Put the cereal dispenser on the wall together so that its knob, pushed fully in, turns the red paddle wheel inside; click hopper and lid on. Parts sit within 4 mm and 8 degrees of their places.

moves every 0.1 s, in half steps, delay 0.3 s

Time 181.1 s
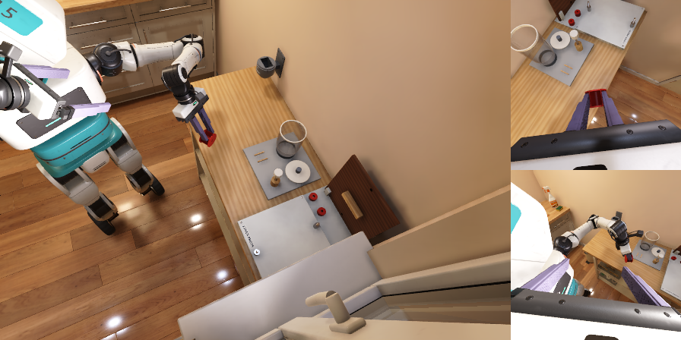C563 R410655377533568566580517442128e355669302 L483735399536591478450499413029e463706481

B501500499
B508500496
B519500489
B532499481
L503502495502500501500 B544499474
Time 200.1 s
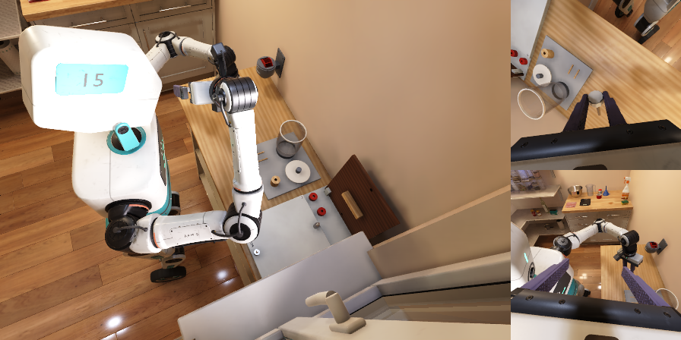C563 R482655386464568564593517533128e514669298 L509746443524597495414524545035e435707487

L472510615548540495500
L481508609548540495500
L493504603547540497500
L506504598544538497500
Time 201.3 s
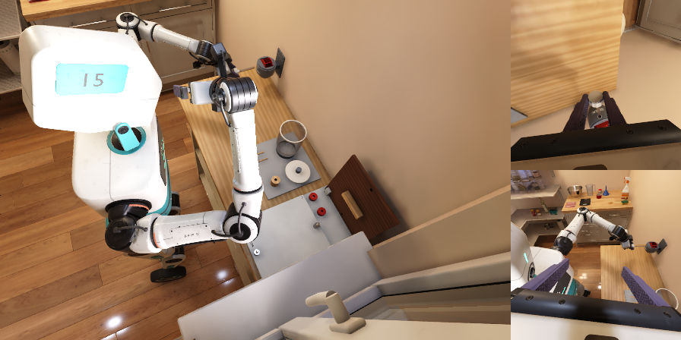C563 R482655386464568564593517533128e513669298 L507751498543579543460475588035e405695489

hold
hold
L502500501
L507500505501500498500
L511500505
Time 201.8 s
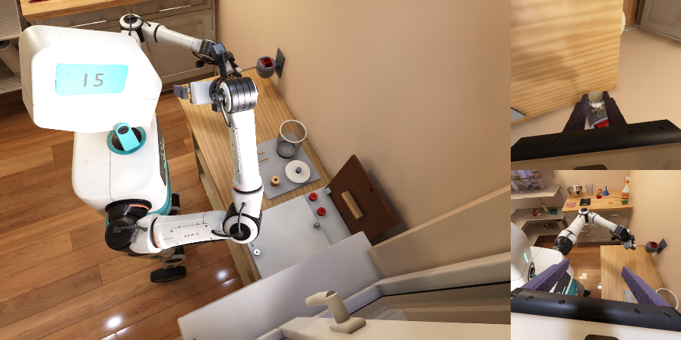C563 R482655386464568564593517533128e513669298 L509750498543579543460474588035e408697489

L512500504
hold
hold
hold
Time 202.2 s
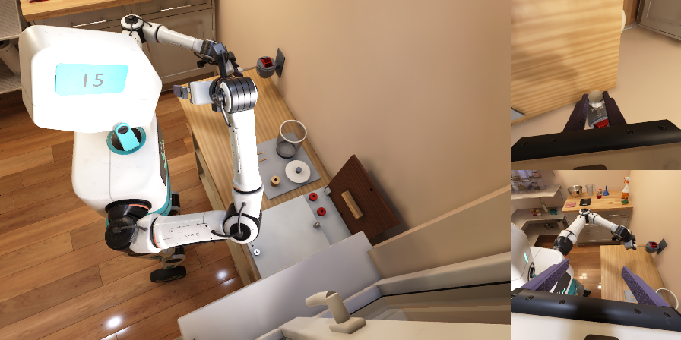C563 R482655386464568564593517533128e513669298 L511751499544579543460474588035e408698490

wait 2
L517498507
L532498513
L536498516
L530498514
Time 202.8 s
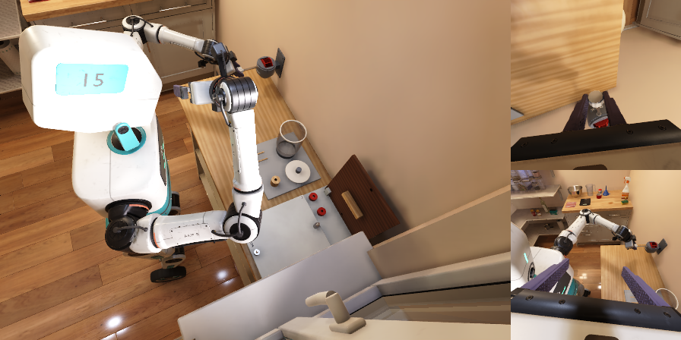C563 R482655386464568564593517533128e513669298 L512751500544579543460474588035e409699490

L523498512
L520498510
L513498507
hold
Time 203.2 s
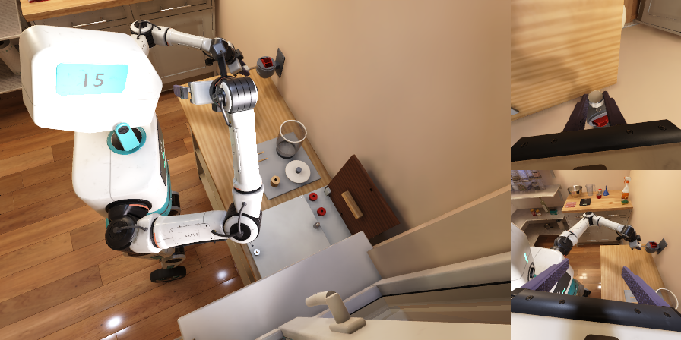C563 R482655386464568564593517533128e513669298 L519751503543579542460475588035e416702490

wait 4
L500496503
hold
hold
L514496508
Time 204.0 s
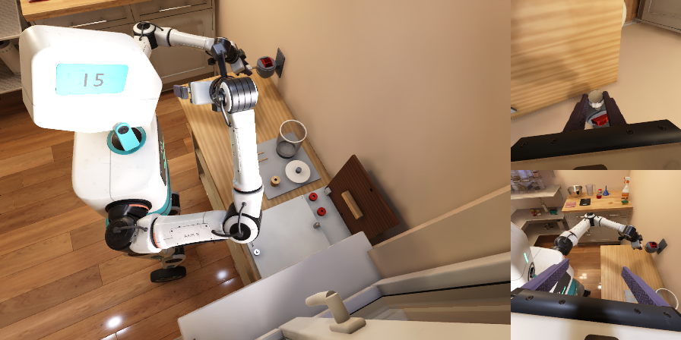C563 R482655386464568564593517533128e513669298 L521751504544579542461475588035e418704490

L530496514
L531496515
L525496513
L517496510
L514496508
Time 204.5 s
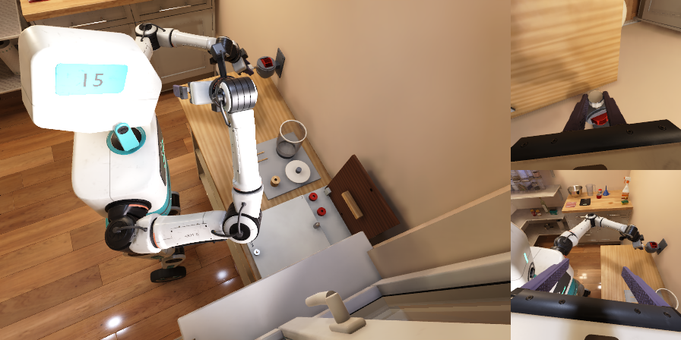C563 R482655386464568564593517533128e513669298 L524751505544579542461475588035e421705489

L509494504
hold
hold
L505496503501500498522
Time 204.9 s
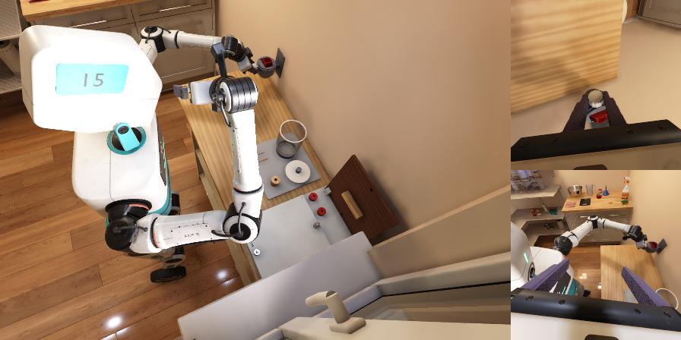C563 R482655386464568564593517533128e513669298 L528751507543580542460475588035e426707489

hold
hold
L508496503502500497500
hold
hold
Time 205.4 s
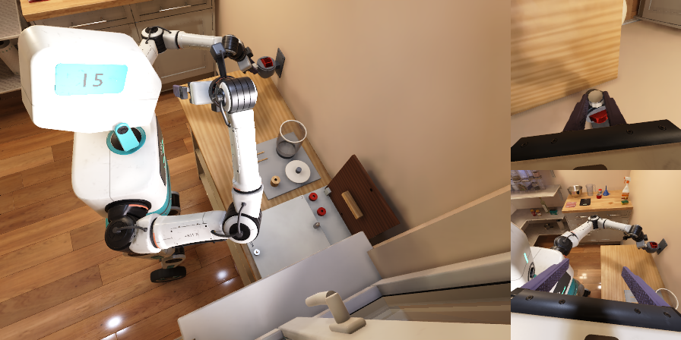C563 R482655386464568564593517533128e513669298 L528751507543580542461475588035e426707489

hold
hold
hold
hold
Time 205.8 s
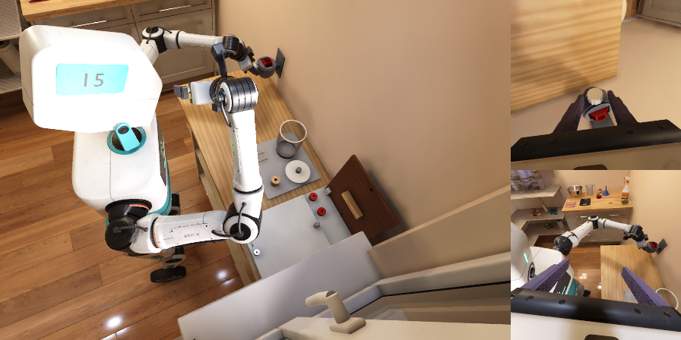C563 R482655386464568564593517533128e514669298 L529750508544579543460474588057e426707489

hold
hold
L498502499
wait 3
L484486488
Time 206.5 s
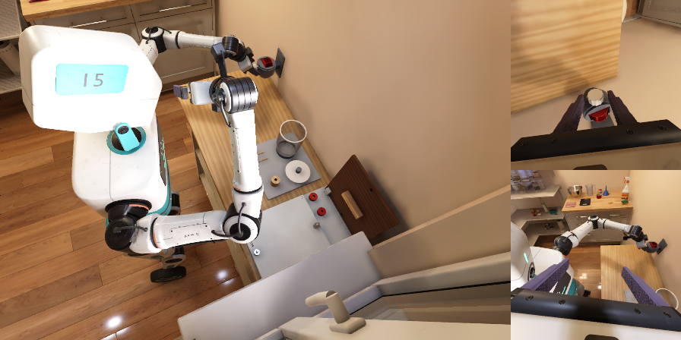C563 R482655386464568564593517533128e513669298 L529751507544579543460474588057e426707489

L466472476498498499500
L456464466495490497500
L457464457489480495500
L467470449479466492500
L478480448472452487500
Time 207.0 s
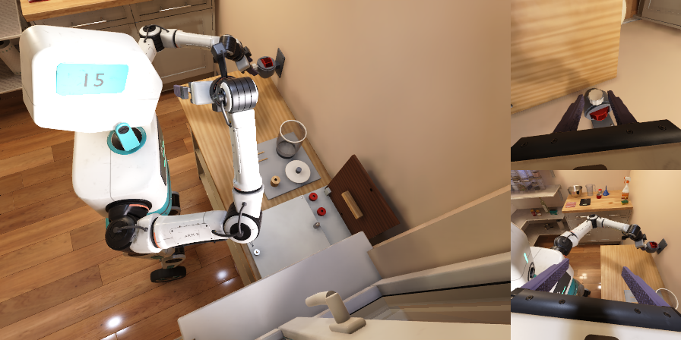C563 R482655386464568564593517533128e513669298 L525748505544579543460475588057e422705489

L490488446470446486500e537506497
L498490444470446486540
L505490442470448486540
L510492438469448485540
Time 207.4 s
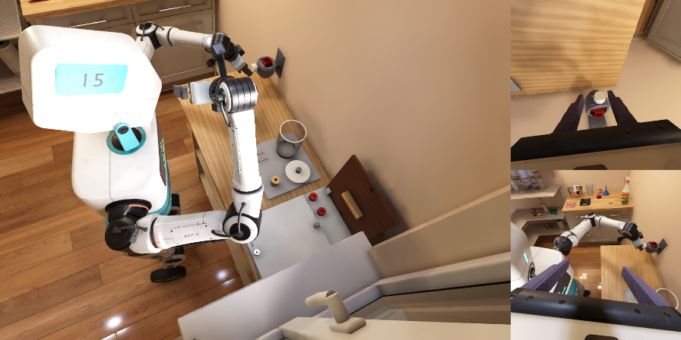C563 R482655386464568564593517533128e513669298 L518741494539582542438490578057e422704489

L517492436469446485540
L523492433469446485540e567510479
L530494428469446485530e560490482
L535494427470446486500e553474484
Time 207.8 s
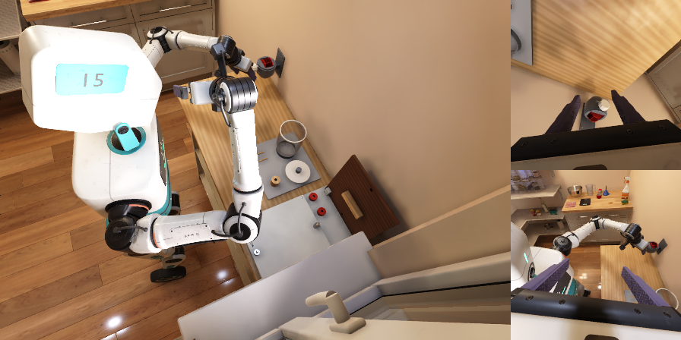C563 R482655386464568564593517533128e513669298 L518739481533587537412513546085e433706487

L541492426470448486500e553470481
L545492424469448485500e548464481
L549494425470446483500e549472476
L552492427470446483500e556494466
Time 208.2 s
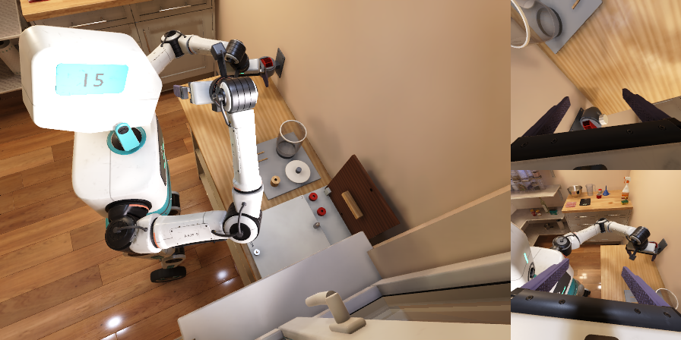C563 R482655386464568564593517533128e513669298 L525737466528591529404529502127e447705483

L557494428469446485500e557504462
L559496432470446483500e554508460
L559496434470448483500
L560496437470448483500
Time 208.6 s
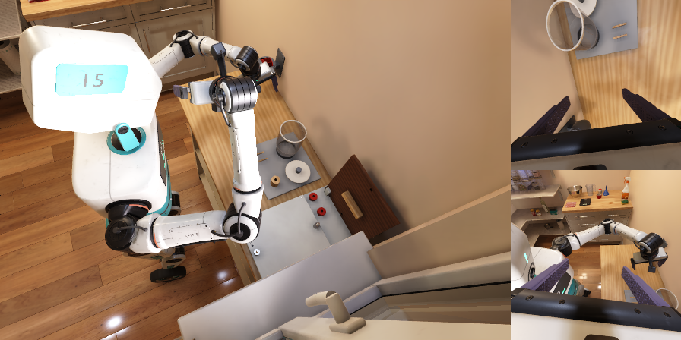C563 R482655386464568564593517533128e513669298 L537735447529594518419535452127e463700475

L562498441470446483500
L563500447470448483500
L563504454470448483500
L560506457472448485500
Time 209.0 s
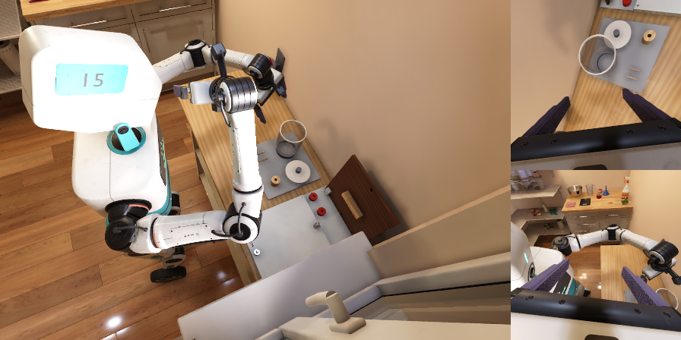C563 R482655386464568564593517533128e513669298 L550735433534593510450527418127e473702465

L556514464473452486500
L551522470478458486500
L536530481485472490500
L519530491492488494500
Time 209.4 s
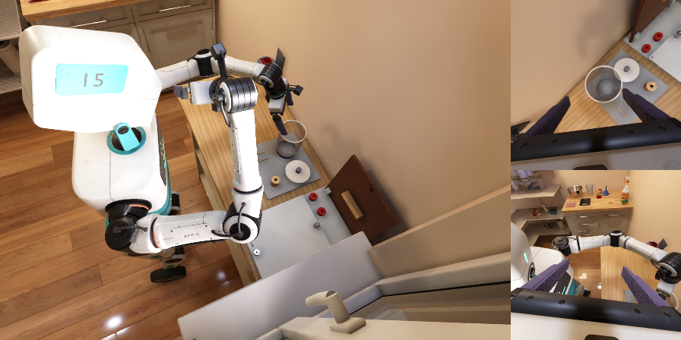C563 R482655386465568564593517533128e513669298 L564736422541591505489510401127e479705457

L507518497497496498500
hold
L500502500
hold
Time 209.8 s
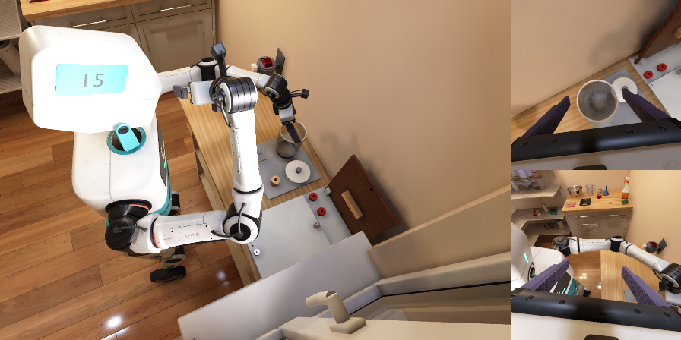C563 R482655386464568564593517533128e513669298 L571742419546589503508500400127e480709454

hold
hold
L503522500
L507546500
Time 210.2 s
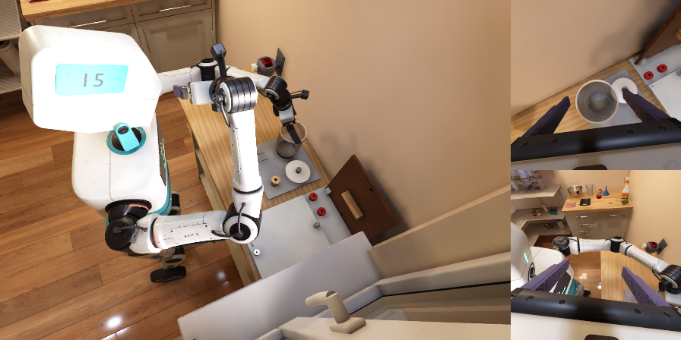C563 R482655386464568564593517533128e513669298 L571742419546589504508500400127e480709454

L507552500
L503542500
L500522500
L500508500
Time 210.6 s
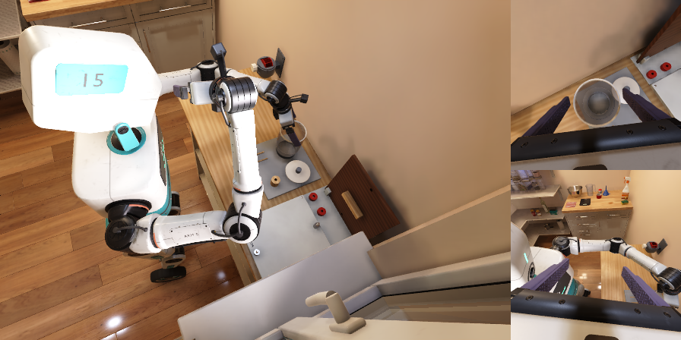C563 R482655386464568564593517533128e513669298 L572749419546589504508500400127e480711454

hold
L500500500
L500500500500500500478
hold
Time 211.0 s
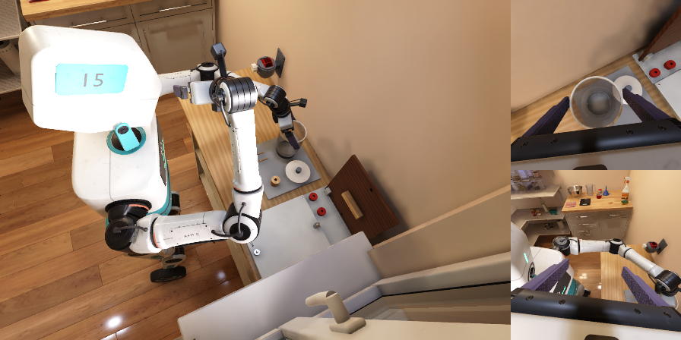C563 R482655386464568564593517533128e513669298 L572753419546589504508500400127e479714454

hold
hold
hold
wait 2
L500498500500500500492
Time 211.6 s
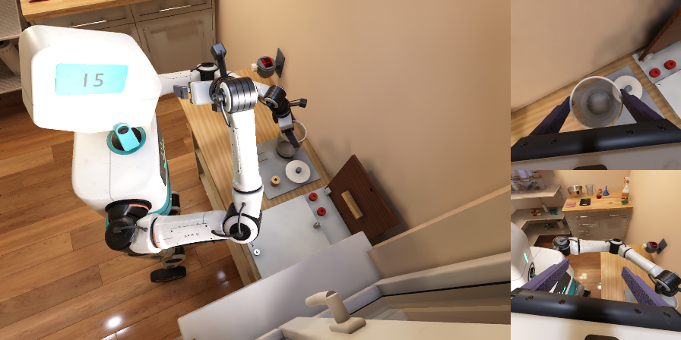C563 R482655386464568564593517533128e513669298 L572753419546589504508500400112e479714454

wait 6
L499468504
L495436511500498500500
L478412534500492500500
L465402556500486500500
L455404576500484500500
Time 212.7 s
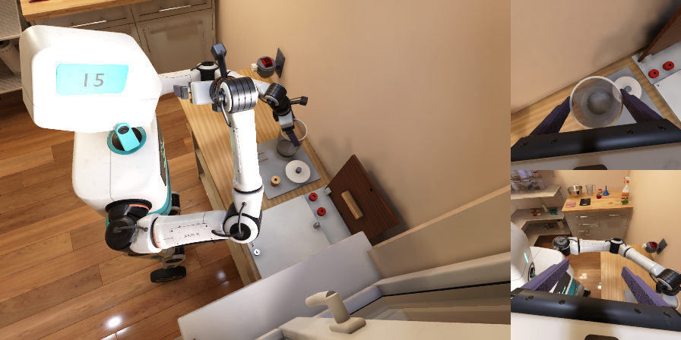C563 R483655386464568564593517533128e513669298 L572748420546589504508500400112e480713454

L450412587500482500500
L450420594500480500500
L451424600500482500500
L456430606500482500500e459458540
